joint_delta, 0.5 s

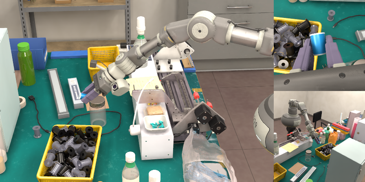R joints 23 76 6 54 69 15 80, 803 -222 222, 76 3 -65, 15 -98 14, 27. Torso joints 263. Camera 666 1328 1205, -4 -85 -53, -100 5 -1

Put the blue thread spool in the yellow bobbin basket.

R371549405417524427662496
